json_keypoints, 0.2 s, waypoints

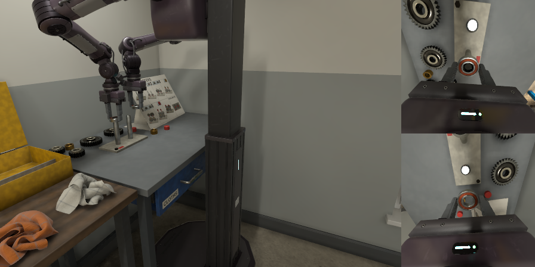R 393 -60 969, -1 0 -100, 100 0 -1, 51. L 392 90 942, 0 0 -100, -100 0 0, 51. Base. Camera -456 893 1237, 43 -84 -32, -89 -45 -1
{"right": {"points": [393.6, -60.1, 1088.8, 357.6, -60.0, 969.0, 428.3, -60.0, 968.6]}, "left": {"points": [392.5, 90.0, 1061.8, 356.8, 90.1, 941.9, 427.6, 90.4, 941.7]}, "base": [0.0, 0.0, 0.000]}

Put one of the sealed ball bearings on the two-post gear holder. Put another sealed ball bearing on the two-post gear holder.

{"right": {"points": [393.9, -60.2, 1089.0, 362.7, -60.0, 969.2, 423.7, -60.1, 968.8]}, "left": {"points": [391.6, 91.1, 1057.1, 361.7, 90.6, 936.9, 422.7, 90.3, 937.2]}, "base": [-0.1, 0.0, 0.000]}
